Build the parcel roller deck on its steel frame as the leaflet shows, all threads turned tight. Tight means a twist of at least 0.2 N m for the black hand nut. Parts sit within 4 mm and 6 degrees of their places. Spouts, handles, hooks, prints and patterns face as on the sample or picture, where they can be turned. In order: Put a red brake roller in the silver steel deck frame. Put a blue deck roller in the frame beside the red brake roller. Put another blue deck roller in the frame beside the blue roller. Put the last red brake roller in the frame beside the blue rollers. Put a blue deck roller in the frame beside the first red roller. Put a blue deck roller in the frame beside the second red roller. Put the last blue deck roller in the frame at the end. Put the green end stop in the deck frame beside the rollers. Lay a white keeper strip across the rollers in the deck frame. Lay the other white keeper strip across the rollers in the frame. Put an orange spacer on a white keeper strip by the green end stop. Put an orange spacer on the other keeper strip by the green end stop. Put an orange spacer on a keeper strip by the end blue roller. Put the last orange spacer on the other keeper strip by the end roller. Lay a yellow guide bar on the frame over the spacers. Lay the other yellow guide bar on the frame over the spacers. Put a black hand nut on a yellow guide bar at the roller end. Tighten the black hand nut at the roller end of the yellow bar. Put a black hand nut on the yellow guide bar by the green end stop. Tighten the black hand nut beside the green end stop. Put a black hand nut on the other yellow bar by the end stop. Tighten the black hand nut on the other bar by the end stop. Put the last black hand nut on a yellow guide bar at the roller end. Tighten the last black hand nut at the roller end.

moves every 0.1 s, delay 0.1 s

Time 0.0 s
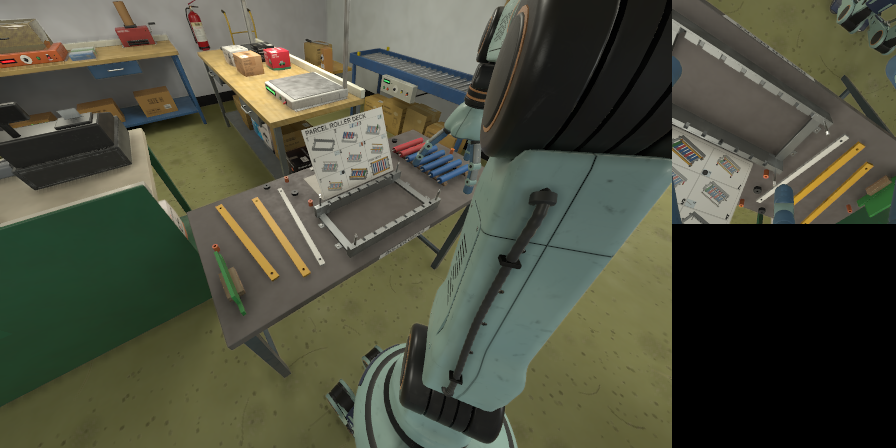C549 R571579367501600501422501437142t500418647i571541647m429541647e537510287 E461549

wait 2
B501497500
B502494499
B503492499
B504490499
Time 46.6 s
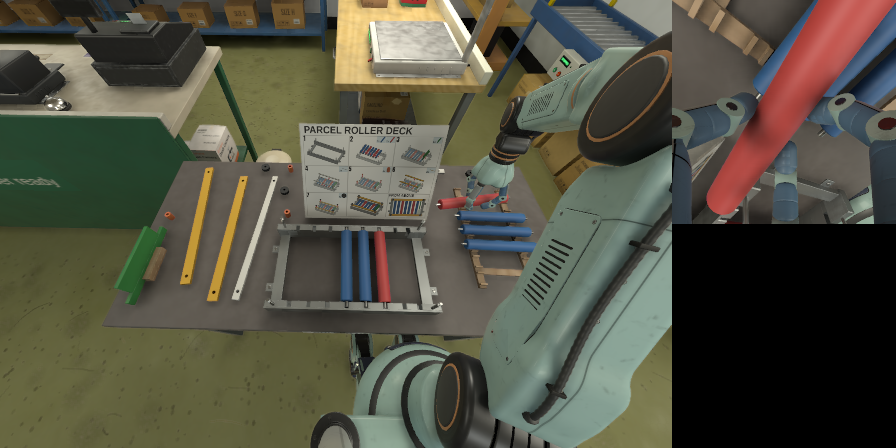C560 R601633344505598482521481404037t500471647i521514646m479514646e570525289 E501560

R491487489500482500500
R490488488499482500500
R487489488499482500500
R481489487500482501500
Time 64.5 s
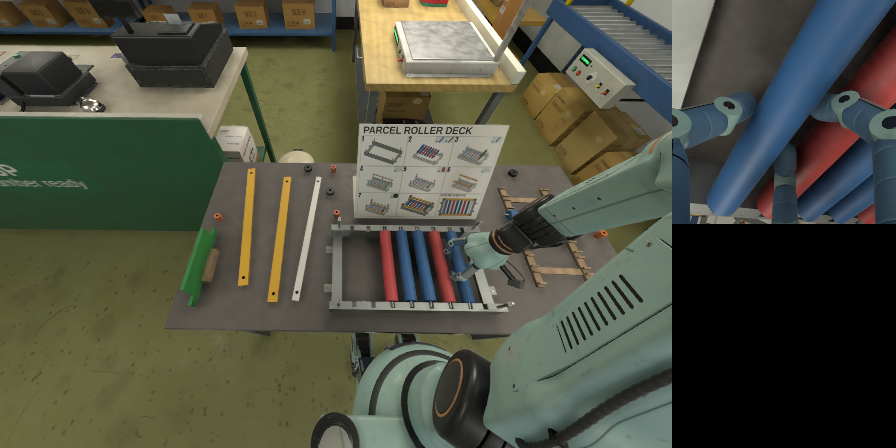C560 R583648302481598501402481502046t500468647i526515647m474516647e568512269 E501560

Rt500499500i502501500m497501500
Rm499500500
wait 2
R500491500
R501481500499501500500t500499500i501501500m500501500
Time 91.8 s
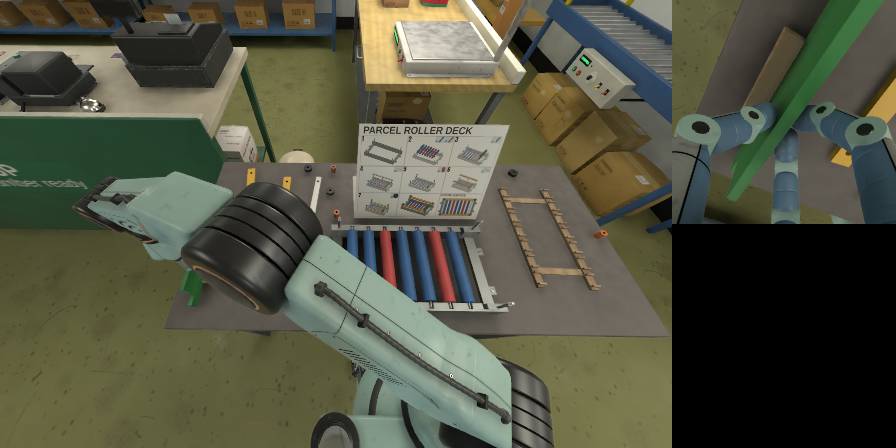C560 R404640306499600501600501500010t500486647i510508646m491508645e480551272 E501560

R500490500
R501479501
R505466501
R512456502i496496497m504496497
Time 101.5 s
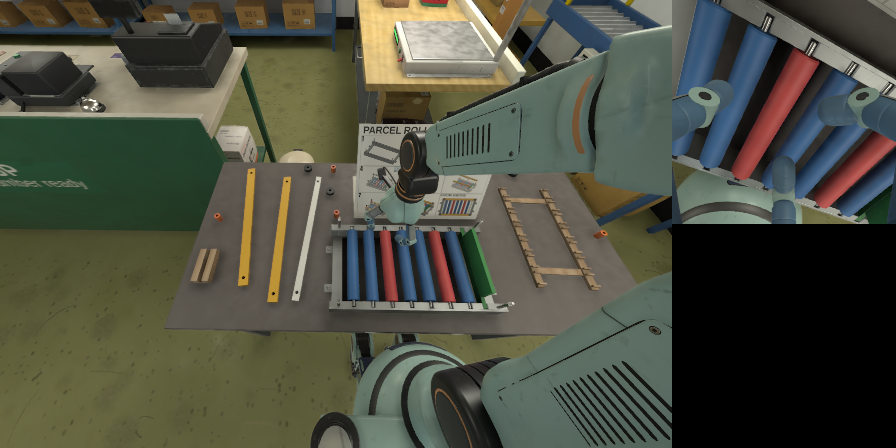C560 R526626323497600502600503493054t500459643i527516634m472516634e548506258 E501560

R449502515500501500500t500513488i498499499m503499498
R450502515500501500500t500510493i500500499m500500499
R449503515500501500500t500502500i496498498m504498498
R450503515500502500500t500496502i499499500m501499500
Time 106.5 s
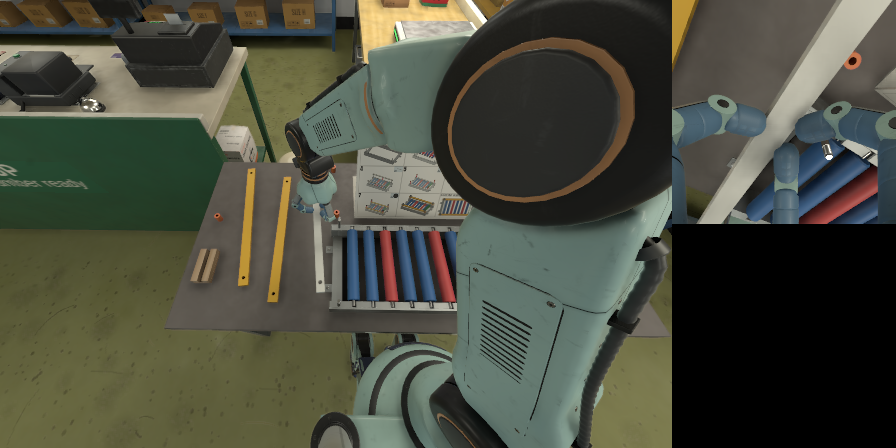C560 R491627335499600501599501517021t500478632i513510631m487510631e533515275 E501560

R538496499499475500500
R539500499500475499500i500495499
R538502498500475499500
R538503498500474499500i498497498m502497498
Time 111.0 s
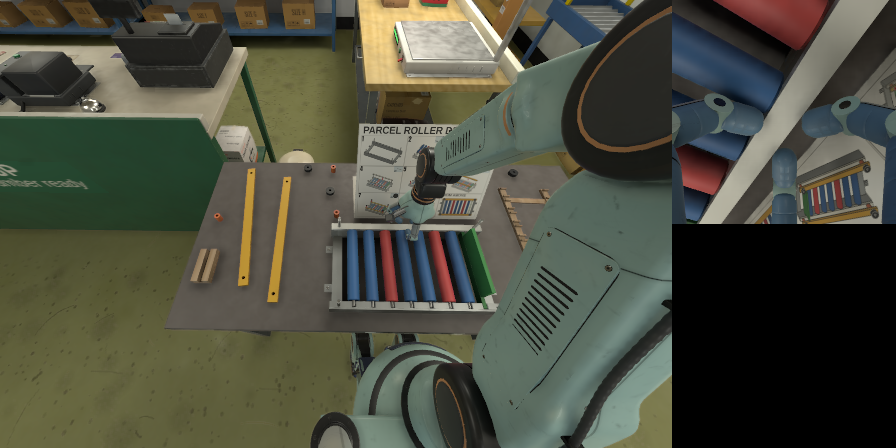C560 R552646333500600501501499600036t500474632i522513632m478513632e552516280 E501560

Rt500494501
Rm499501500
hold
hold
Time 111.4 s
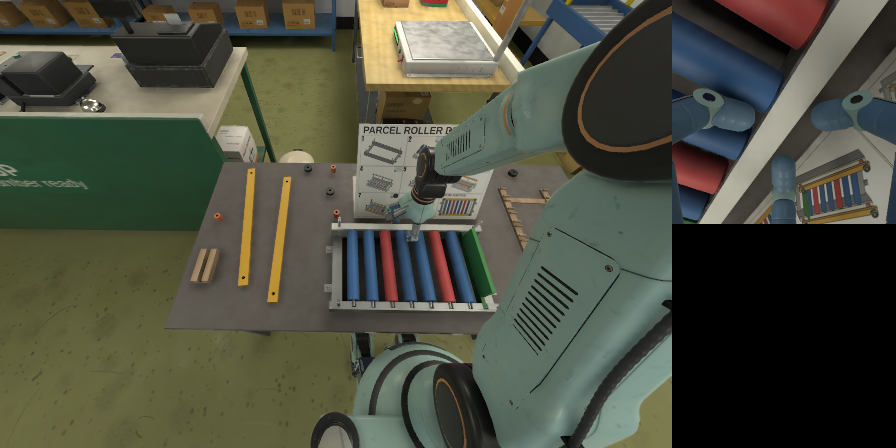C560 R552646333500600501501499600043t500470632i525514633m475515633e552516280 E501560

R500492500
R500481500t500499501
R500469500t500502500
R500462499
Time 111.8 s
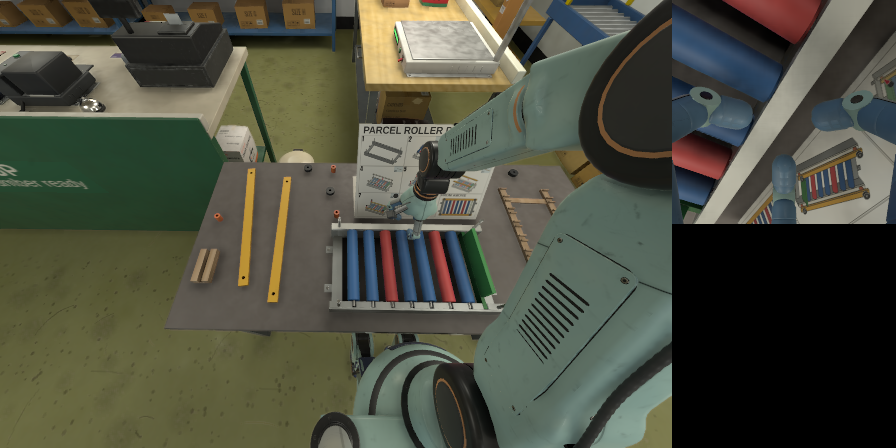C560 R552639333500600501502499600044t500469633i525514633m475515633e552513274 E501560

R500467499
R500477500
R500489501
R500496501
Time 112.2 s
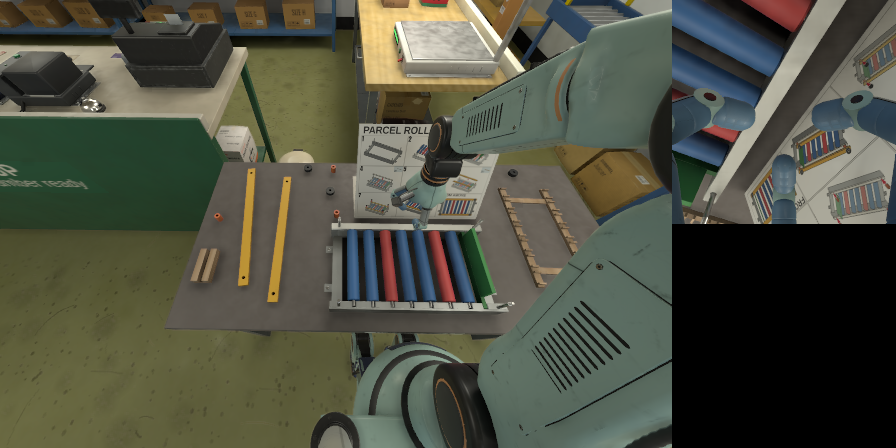C560 R552628333500600501502499600043t500470633i525514633m475515633e552509267 E501560

hold
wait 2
B500497501
B499493503
B497489505
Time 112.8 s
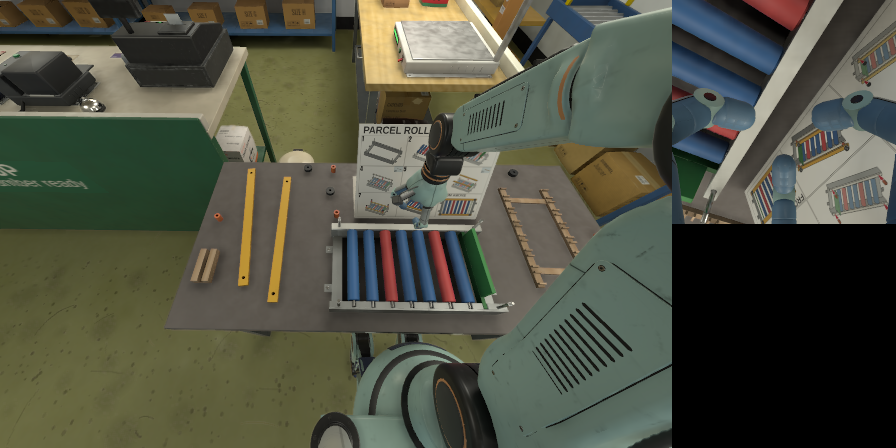C560 R553628333500600501502499600043t500470633i525514633m475515633e553509266 E501560

B496485507
B496480509
B496476510
B495473512
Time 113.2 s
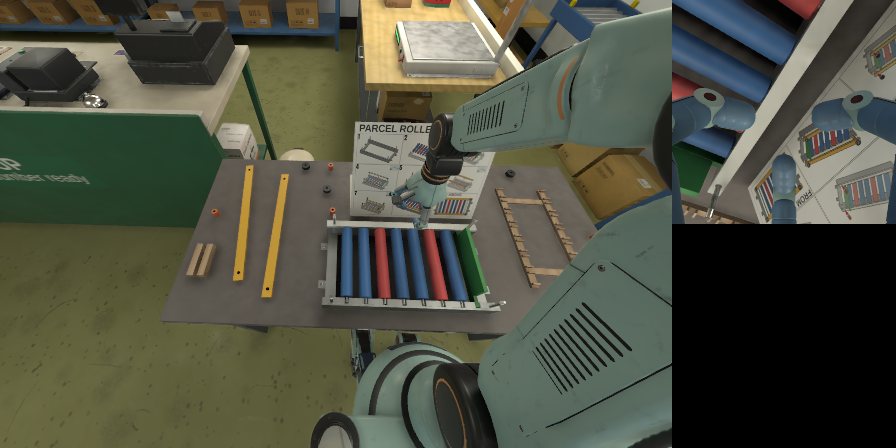C560 R552628333500600501502499600043t500470633i525514633m475515633e553509267 E501560

B494470513
B494468514
B494465515
B493463516
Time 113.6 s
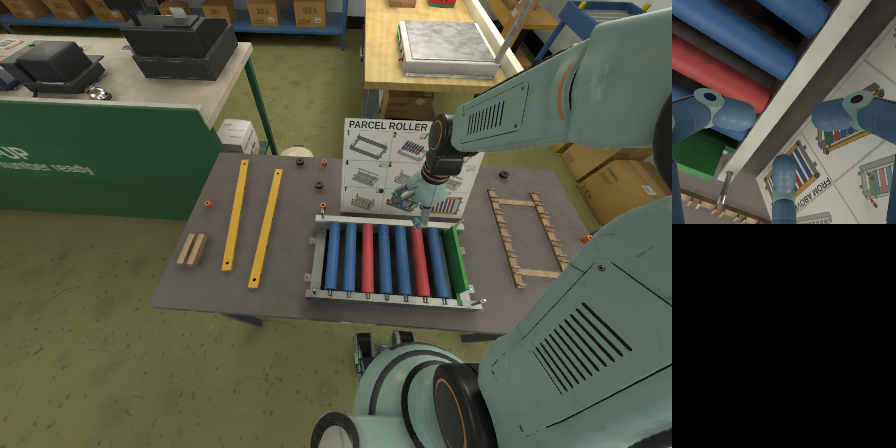C560 R552628333500600501502499600043t500470633i525514633m475515633e554509266 E501560

B493463517
B493463517
B493464516
B493465515
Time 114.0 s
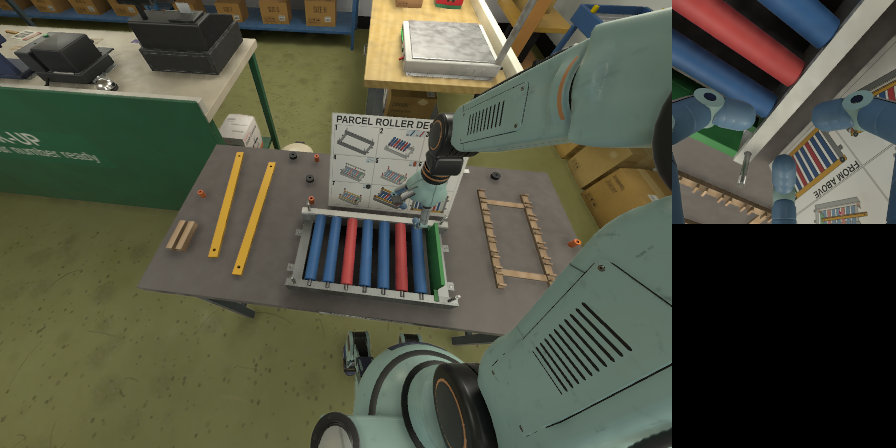C560 R552628333500600501502499600043t500470633i525514633m475515633e554509266 E501560

B494465515
B494467515
B494470514
B495473512
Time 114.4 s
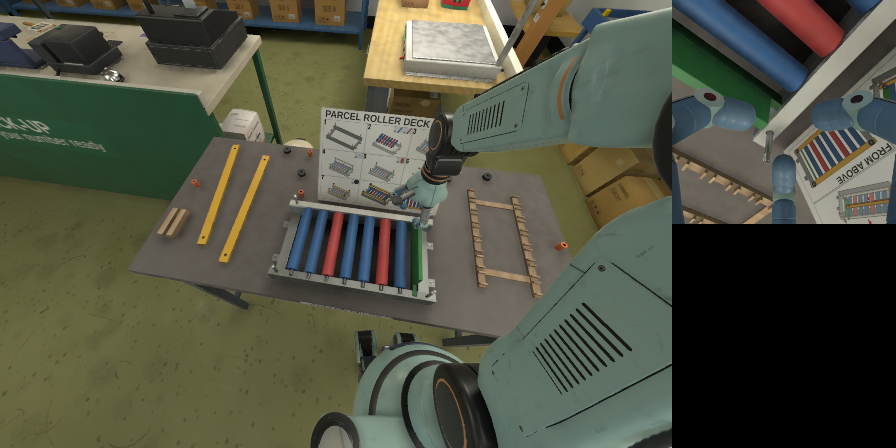C560 R552628333500600501502499600043t500470633i525514633m475515633e553509266 E501560

B495476510
B496480509
B497484507
B498489505
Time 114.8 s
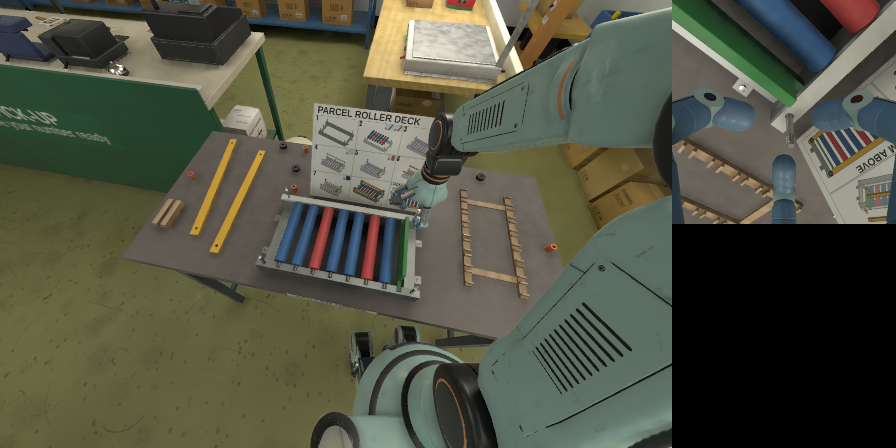C560 R552628333500600501502499600043t500470633i525514633m475515633e551509267 E501560

B499494503
hold
hold
hold
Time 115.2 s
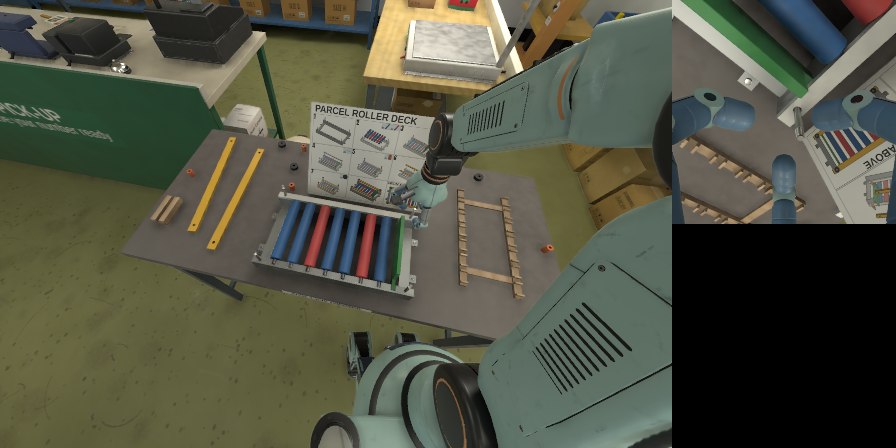C560 R552628333500600501502499600043t500470633i525514633m475515633e552509267 E501560

hold
R501499500i501501500m499500500
R506496502501499500500t500495504i509506509m491505509
R513493505502498500500t500491508
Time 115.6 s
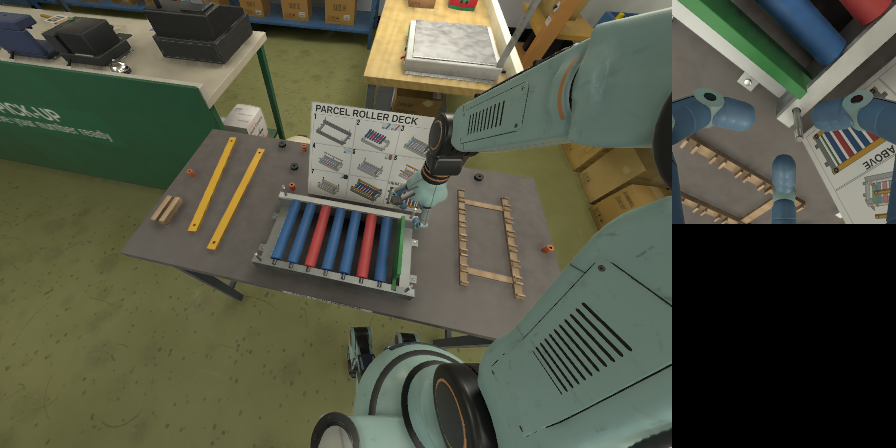C560 R553627333500600501501499600044t500470633i526515633m474515633e552509266 E501560

R525496510504497500500t500491508
R537502515505496500500t500494505
R543507517506495500500t500497502i501500501
R544510517506494499500t500496502
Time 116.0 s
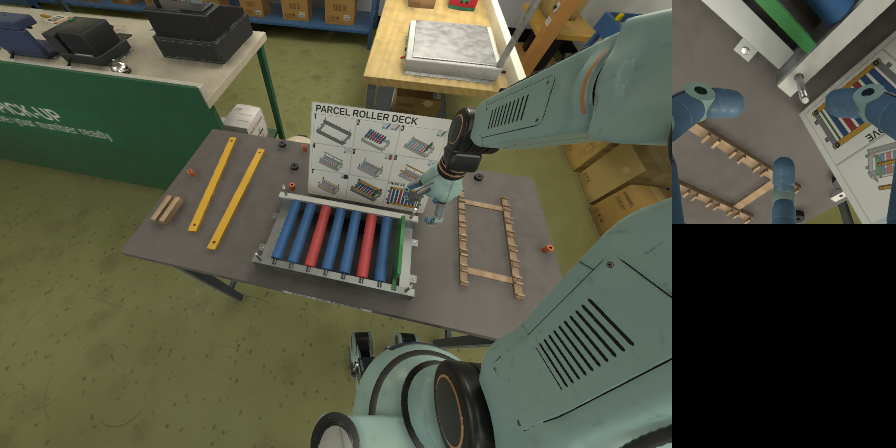C560 R568627339499600508495492600063t500461642i534520642m466520641e556510269 E501560

R544511518506494499500t500500499
R544512520507494500500t500500499
R542513523507494500500
R539512526506495500500
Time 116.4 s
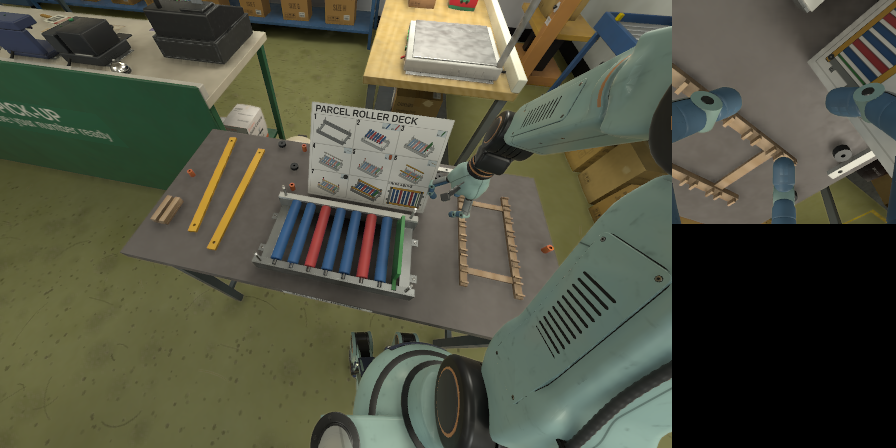C560 R585632347498599516487484598064t500460642i535520642m466520641e564515277 E501560

R535511531506495500500
R530511537506495500500
R521509542505496500500
R512507546504497500500
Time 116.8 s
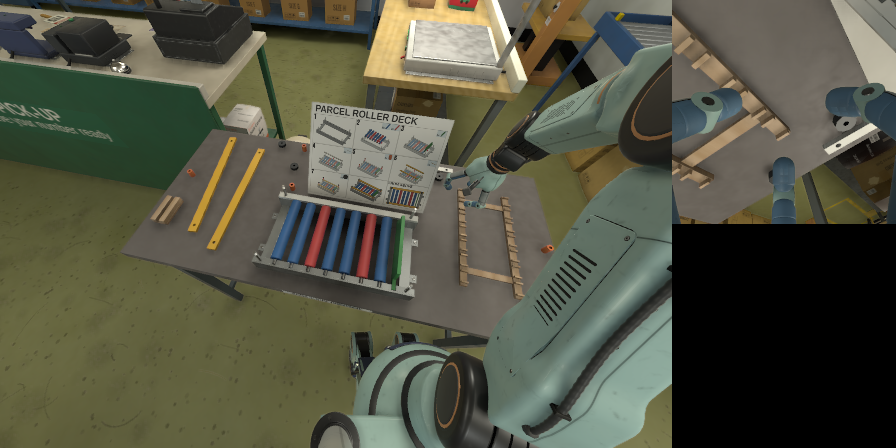C560 R600636362496597524479476595064t500460642i535520642m466520641e572524288 E501560

R504505546503498500500
R499504543502498500500
R498502533502499500500
R498501522502500500500
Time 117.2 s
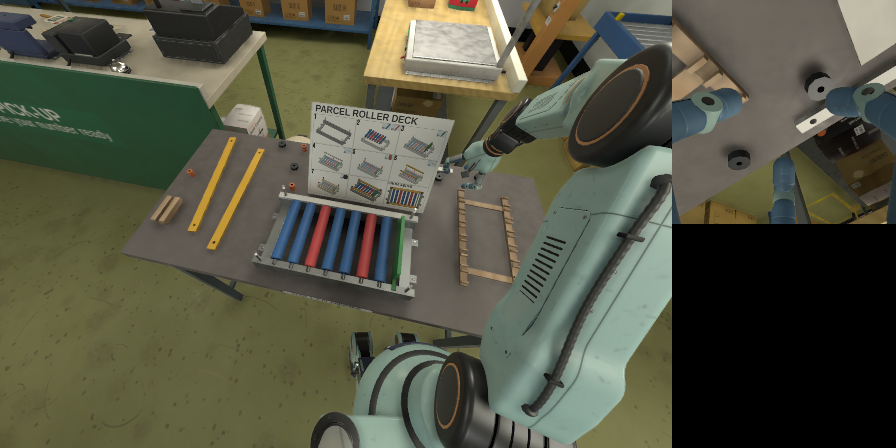C560 R601638381494596526476473593064t500460642i535520642m466520641e575534297 E501560

R499500511
hold
hold
hold
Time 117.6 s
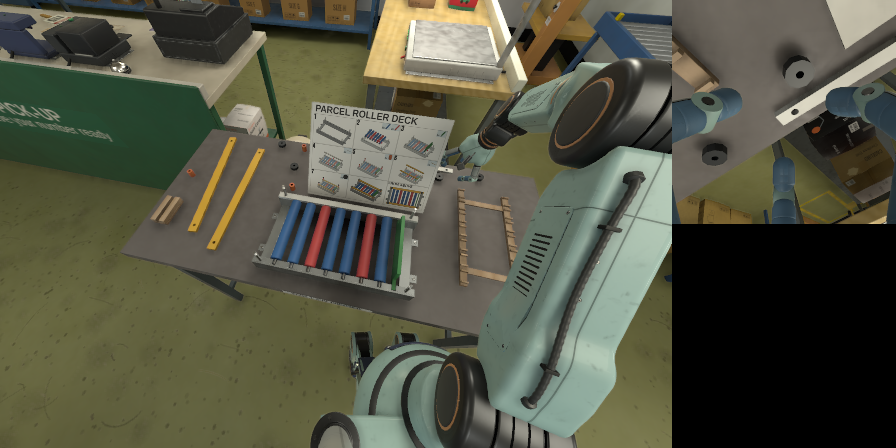C560 R601639385494596528476472593064t500460642i535520642m466520641e575536299 E501560

R501502507
R503505516
R506510528
R507512536
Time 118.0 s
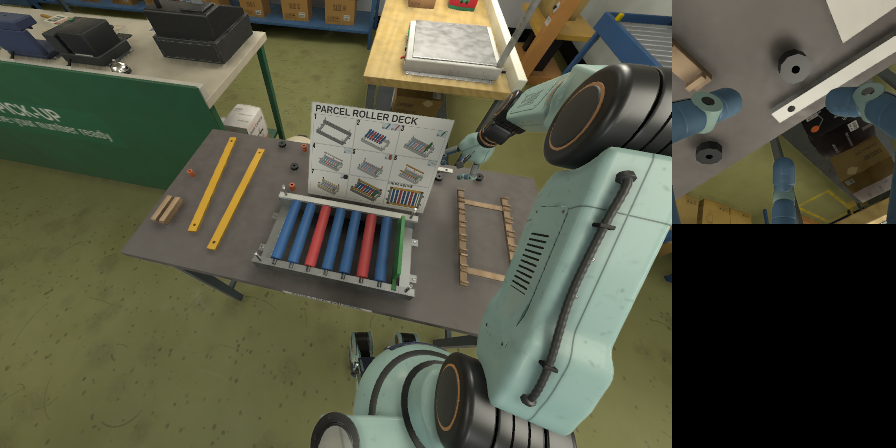C560 R602640390494596528476472593064t500460642i535520642m466520641e577542304 E501560

R505515540
R501517539
R497519527
R495517515
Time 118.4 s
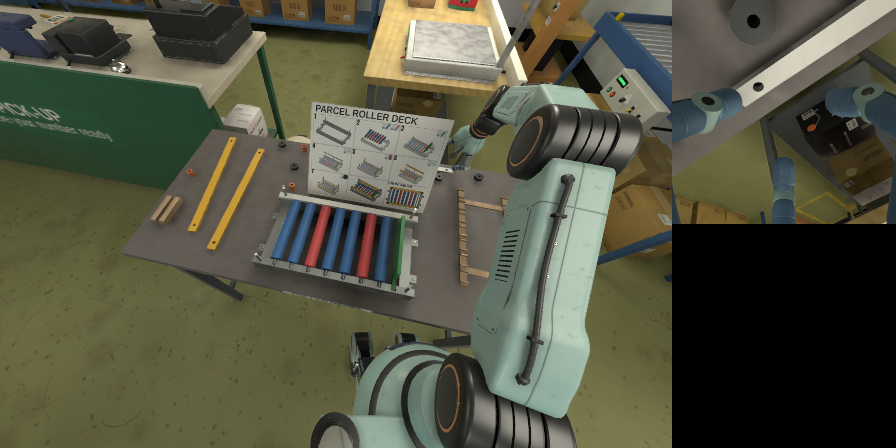C560 R604647406494596527476473593064t500460642i535520642m466520641e579560313 E501560

R496513506
R499509502
hold
hold
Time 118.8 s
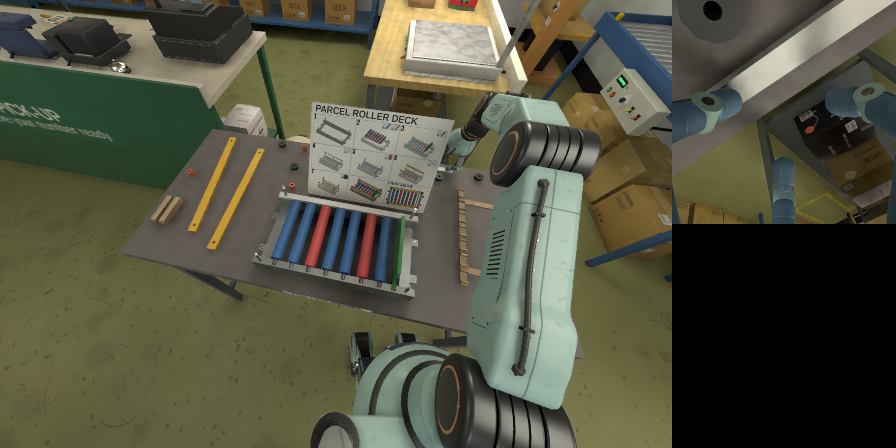C560 R603652409494596528476472593064t500460642i535520642m466520641e578564315 E501560

hold
R505501496
R511502492
R515501488
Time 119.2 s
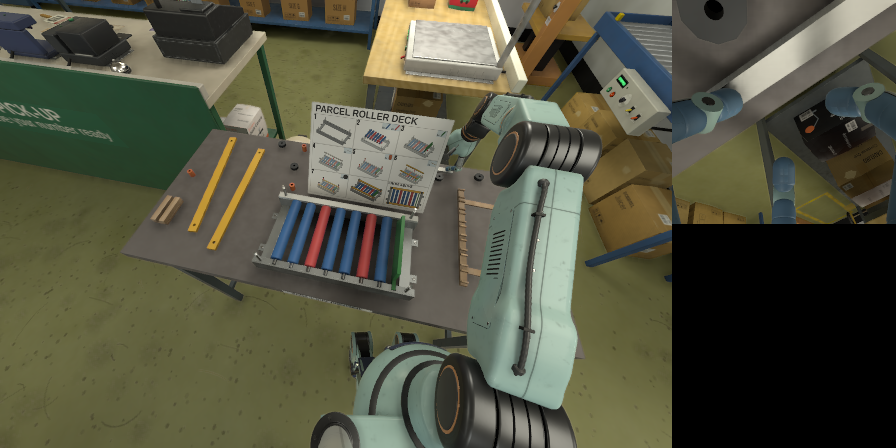C560 R604652408495596528476472593064t500461641i535520642m466520641e580562314 E501560

R517501486t500499501
R518501487
R518501487t500498501
R518501486t500497501
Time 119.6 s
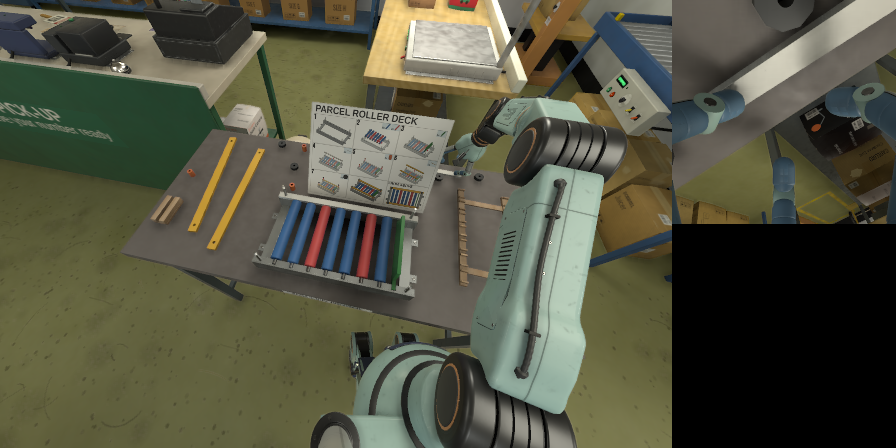C560 R613652401495596528476472593063t500462642i535520642m466520641e583559311 E501560

R518501486
R521501487t500496501
R523501488
R526501487
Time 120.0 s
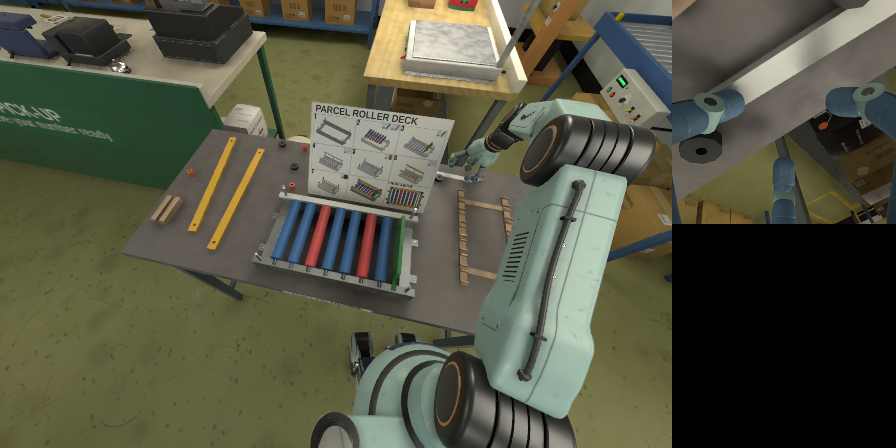C560 R620652396495596528476472593063t500461642i535520642m466520641e587557309 E501560

R528501488t500496501
R531502489
R531502489
R531502489t500497500
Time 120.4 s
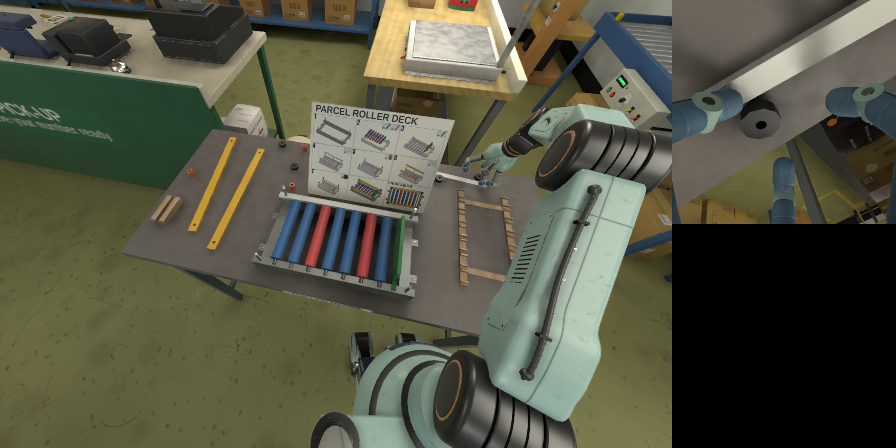C560 R633652391495596527476472593064t500460642i535520642m466520641e594559306 E501560

R531502489
R532502490
R531501490t500498500
R526501491
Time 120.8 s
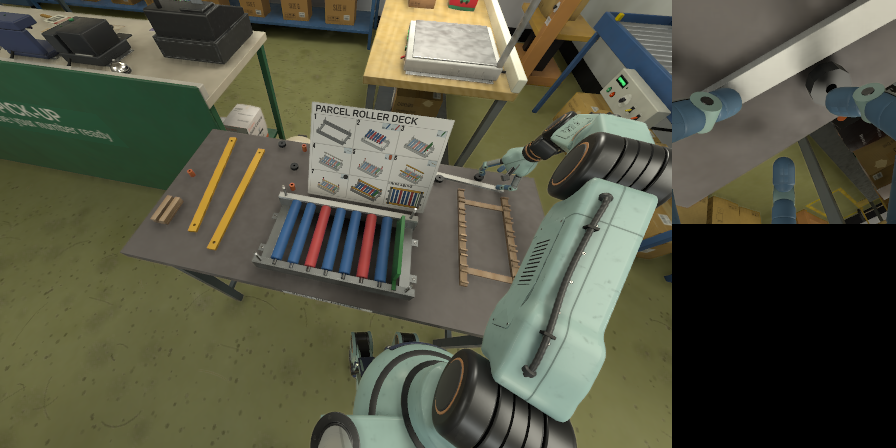C560 R646652386495596527476472593064t500460641i535520642m466520641e601563304 E501560

R520501494t500499501
R511501497t500500501
hold
hold
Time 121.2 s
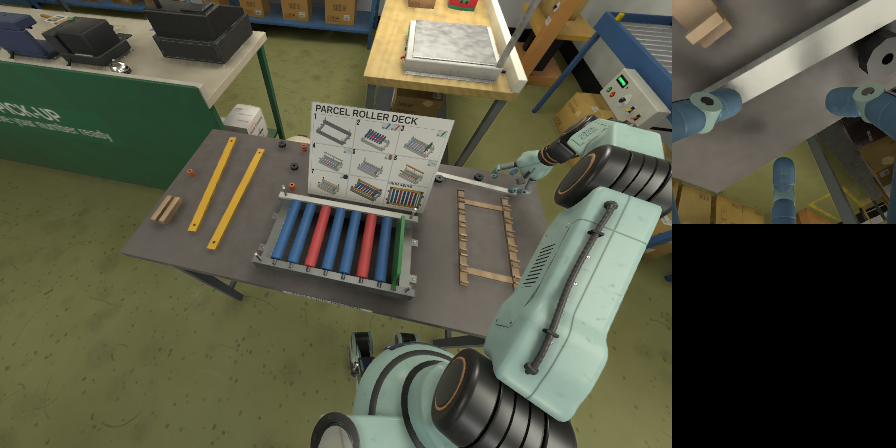C560 R653652383495596527476472593064t500460642i535520642m466520641e604566303 E501560

hold
R500493501t500501500i490494491m509495491
R498484501500501500500t500503499i496498499m504498499
R489476502498505499500t500507497i494497499m506497499
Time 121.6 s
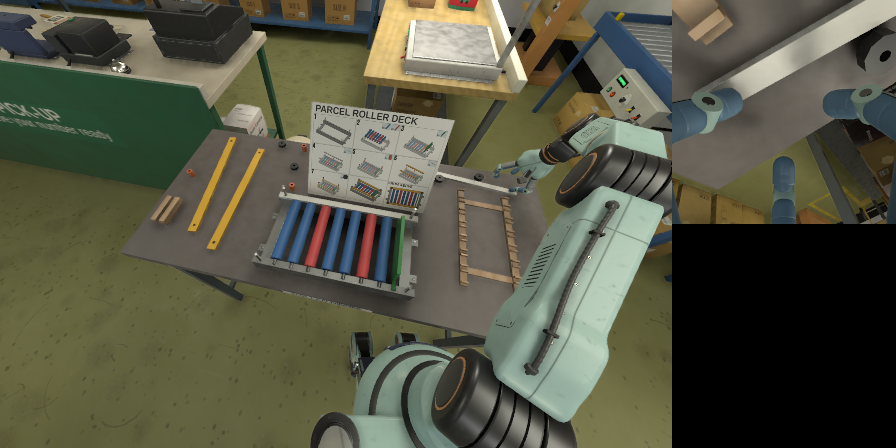C560 R652649383495596527477472593054t500461642i529516637m471516637e603564302 E501560

R478472504495510499500t500509495i496498500m505497500
R472475505493513500500t500503496i499499495m501499495
R470480505493515500500t500500496i501500495
R470484505493515500500t500499496i501501495m498501496
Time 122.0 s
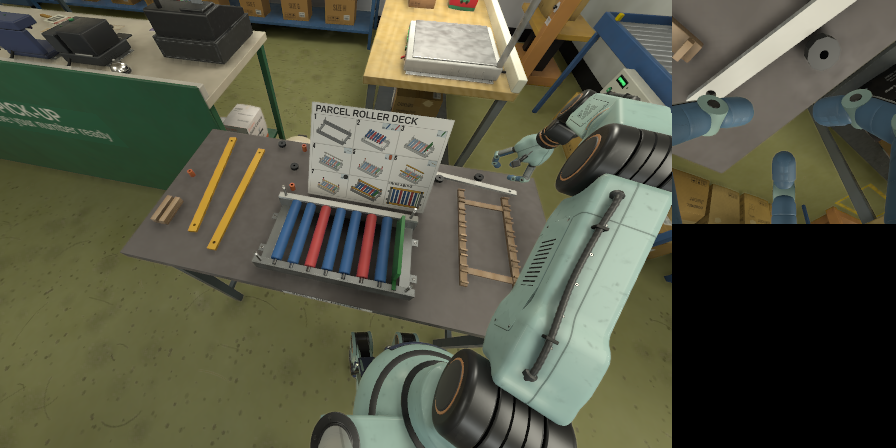C560 R642638385500598520495480598047t500468636i527515635m473515635e595555303 E501560

R470485506493515500500t500501496i499499497m501500498
R470486506492515501500t500502498i497499499m502499499
R470486505492515501500t500503499
R472488505493514502500t500500501i498499499m503498499
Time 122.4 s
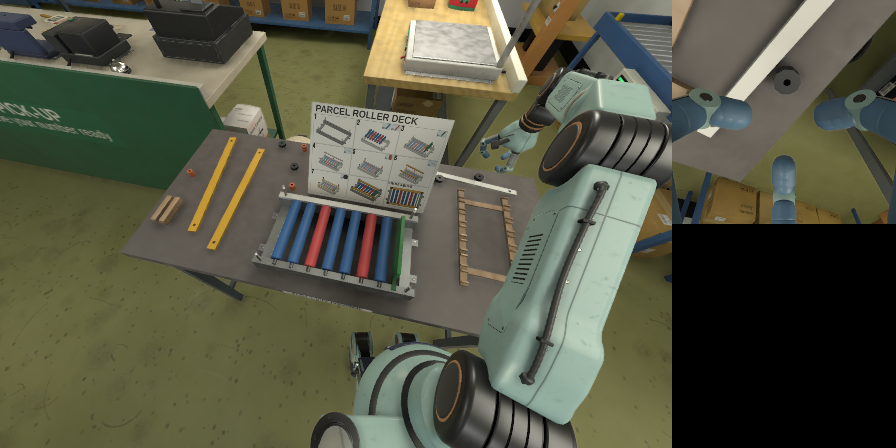C560 R629632387503600508518491598045t500469633i526515633m474515633e587554307 E501560

R474488505494513502500t500502499i495497497m506497497
R480492503495510501500t500499500i499499499m501499499
R487494502497507501500t500502499i497498499m503498499
R494497502t500501500i501500501m499501501
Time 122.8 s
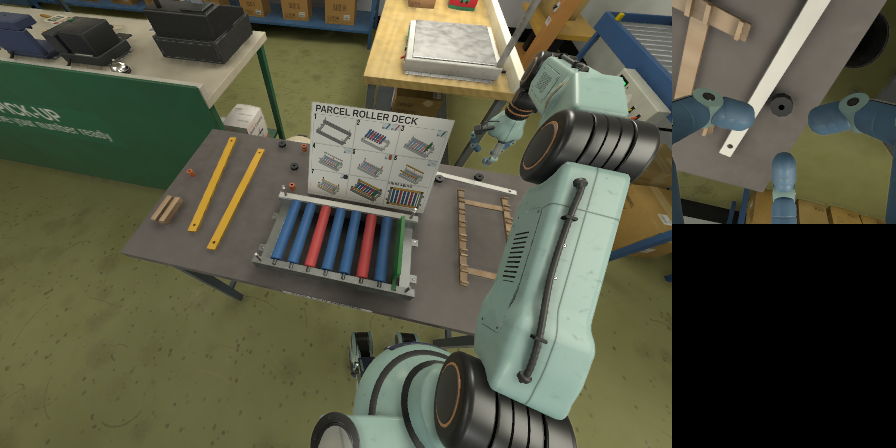C560 R620628388501600501533499594039t500470633i523513631m477513631e584556309 E501560

Ri502501501m498502501
R500500500m497502501
hold
R499501500
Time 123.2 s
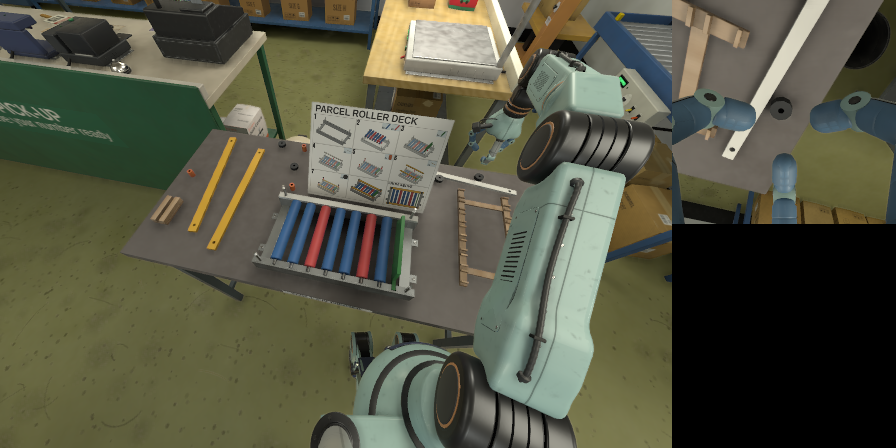C560 R619628389501600501533499594042t500471633i524514632m475514632e583556310 E501560

R497508501
R493517503
R487530504
R483539506
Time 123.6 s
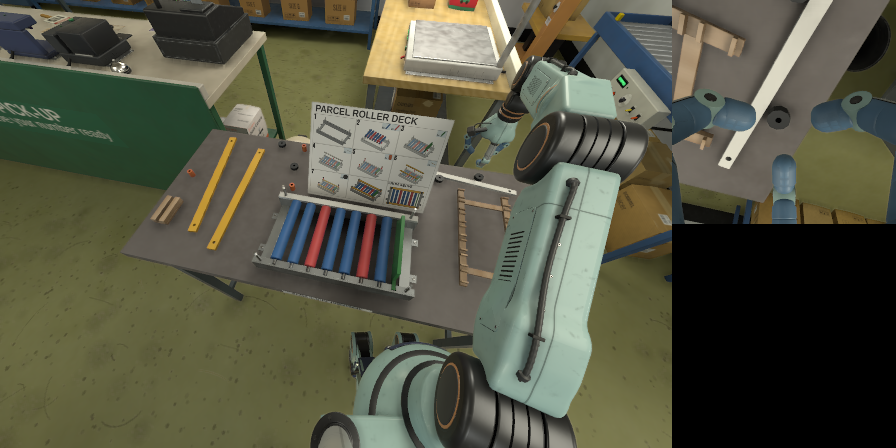C560 R615638390501600501533499594042t500471633i525514632m475515632e582557311 E501560

R481543507
R482543506
R486536504
R492527503
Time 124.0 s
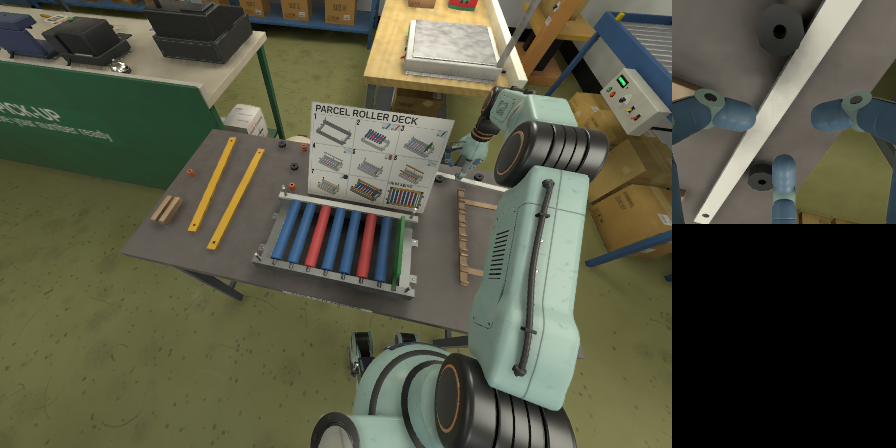C560 R608654393501600501533499594042t500471633i525514632m475515632e579564315 E501560

R496518502
R499512500
R500506500
hold
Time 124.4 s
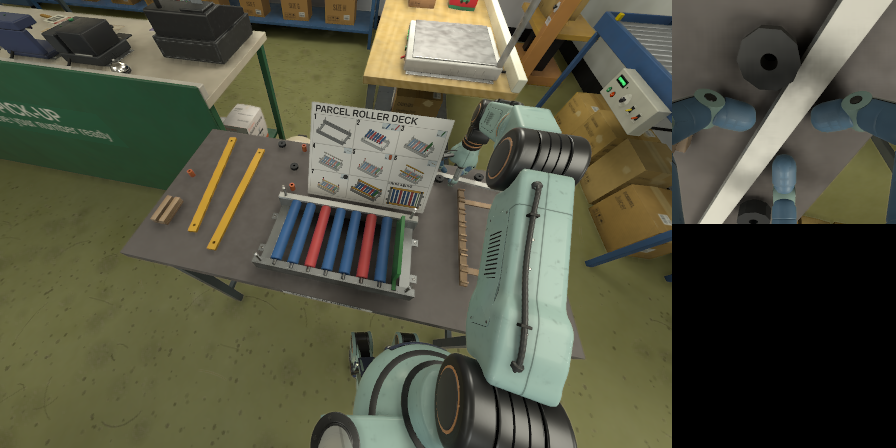C560 R607659393501600501533499594042t500471633i525514632m475515632e579567316 E501560

hold
Rt500507500i495497500m505497500
Rt500513500i490494500m510494500
Rt500512500i490494500m510494500
Rt500510500i490494500m510494500
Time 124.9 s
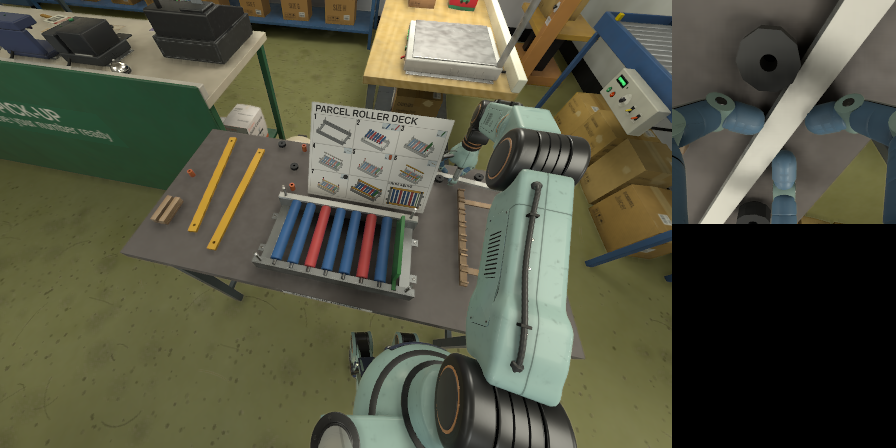C560 R607659393501600501533499594026t500480634i518511634m482511633e579567316 E501560

Rt500498498i499499498m500499498
Rt500500497i498497496m502497496
Rt500501495i497496494m502496494
Rt500503497i498497497m502497497
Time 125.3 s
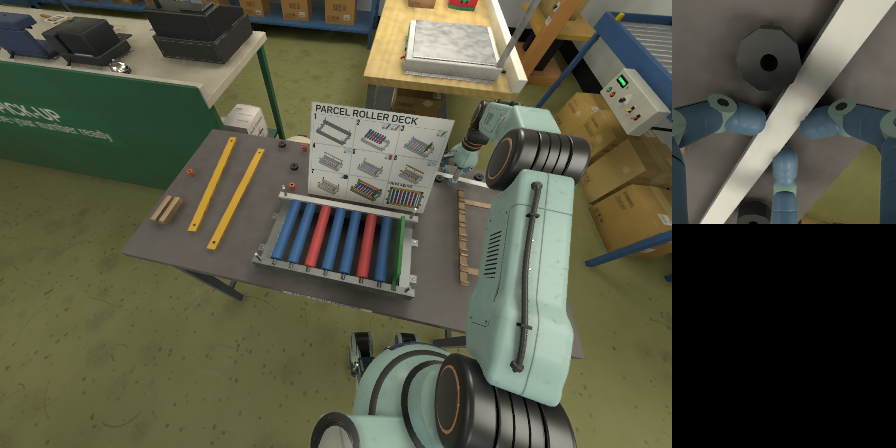C560 R607659393501600501533499594024t500478632i516510631m484510630e579567316 E501560

Rt500506498i496496499m504496499
Ri497496499
Ri497495499m503496499
R500498500
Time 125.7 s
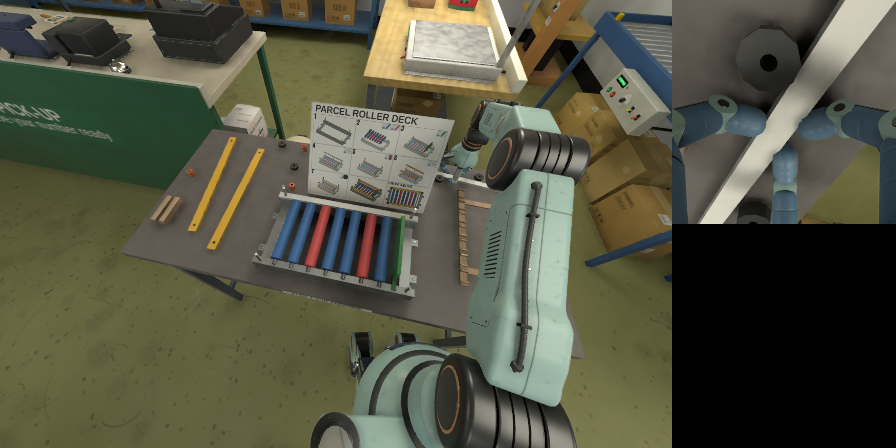C560 R607659393501600501533499594023t500478632i515510632m485510632e579567316 E501560

R500490500
R502480499
R514473495500499500500
R527472489500498500500
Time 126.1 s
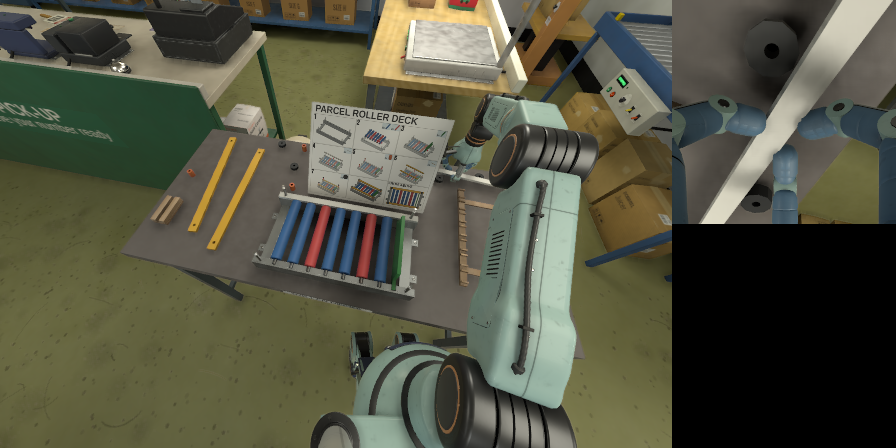C560 R610651392501600501533499594023t500478633i515510632m485510632e580563314 E501560

R539477485500496500500i498494497m501495498
R546485482500495500500
R547487478500494500500
R544486474499491500500
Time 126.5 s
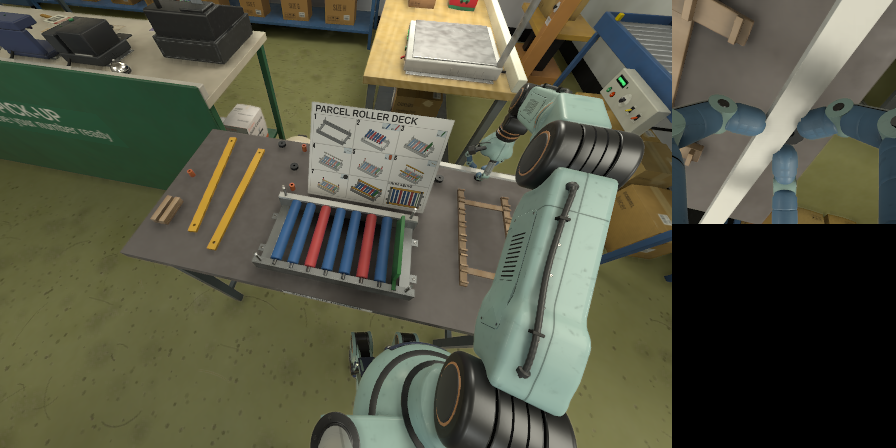C560 R631642382501600501524499597023t500478633i515510632m484510632e589560309 E501560

R535483466499485500500
R523481459500480500500
R505478456500477500500
R490478455500474500500
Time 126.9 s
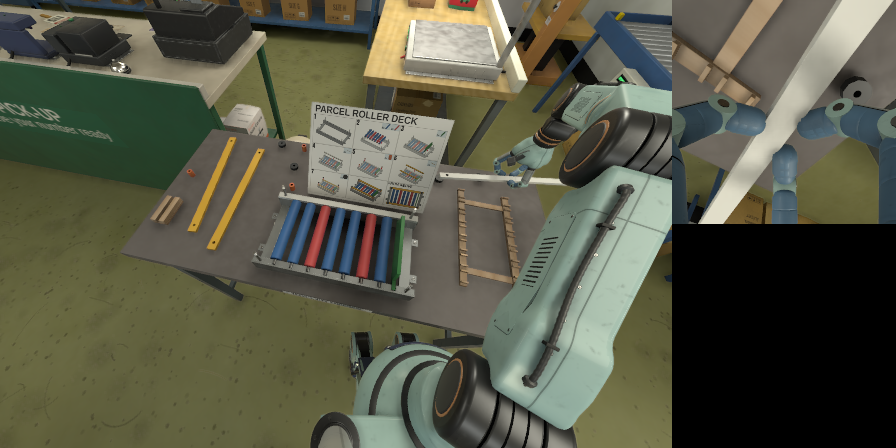C560 R639635367500600501498499600023t500478633i515510632m484510632e591545299 E501560

R478480456499473500500
R471481458499474500500
R467482459499474500500
R465482460499473500500
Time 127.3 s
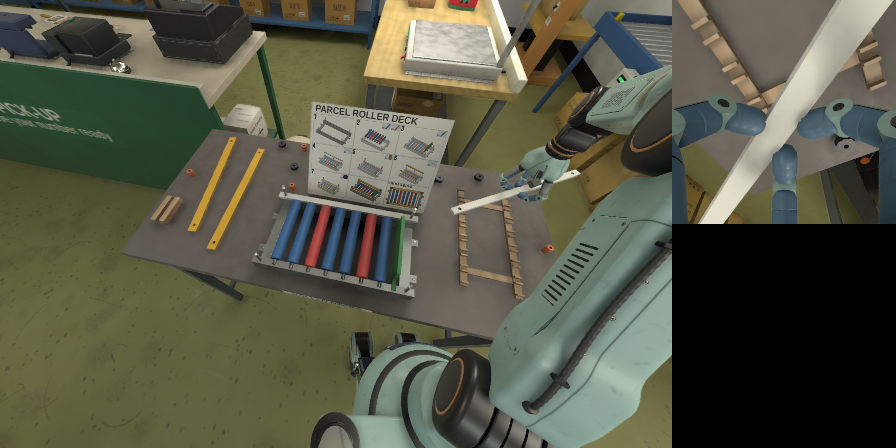C560 R627627348501600501459499591023t500478633i515510632m484510632e581526285 E501560

R465483462499473500500
R464483464499473500500
R462483465499473500500
R460483467499473500500
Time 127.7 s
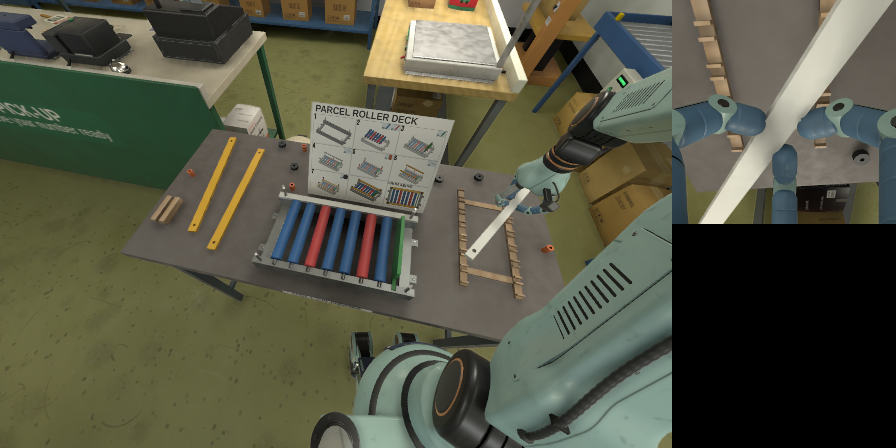C560 R609619330501600501422500563023t500478633i515510632m484510632e568513270 E501560

R458484469499473501500
R456485471499473501500
R455486475499474500500
R452487478499473500500
